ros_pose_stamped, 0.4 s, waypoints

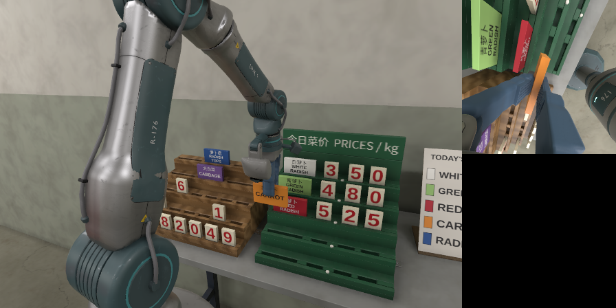R 492 -78 198, 7 1 -100, -100 1 -7, 11. Base. Camera -222 -318 593, 84 42 -35, 42 -90 -6
pose: {position: {x: 0.4921, y: -0.0780, z: 0.1985}, orientation: {x: -0.702, y: 0.711, z: -0.020, w: 0.030}}
gripper: {position: 0.0107}
base: {forward: 0.0000, left: 0.0000, turn_left: 0.000}

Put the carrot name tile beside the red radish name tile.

pose: {position: {x: 0.4850, y: -0.1234, z: 0.1350}, orientation: {x: -0.702, y: 0.712, z: -0.024, w: 0.023}}
gripper: {position: 0.0000}
